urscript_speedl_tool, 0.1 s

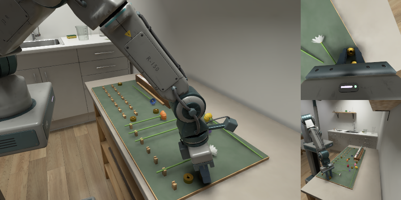R 137 424 405, 28 96 0, 1 0 -100, 25. Base. Camera 1273, -1 44 90, 100 2 0

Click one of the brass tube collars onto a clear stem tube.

speedl(in_tool([0.019, -0.021, -0.082, 0.03, -0.01, -0.08]), a=5)
rq_move(254)
set_base([0.000, 0.000, 0.00])
